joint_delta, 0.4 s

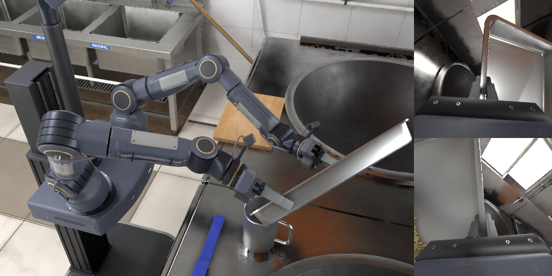R joints 11 24 23 89 72 -27 44, 691 -253 413, 94 -12 -32, 12 -76 64, 12. L joints -2 64 8 61 139 30 68, 820 39 282, 89 -45 3, -25 -44 86, 11. Torso joints 531. Camera 712 -892 1142, -24 72 -65, 95 30 -2

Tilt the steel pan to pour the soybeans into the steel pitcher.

R498501499501479487517488 L505498505500486508512489
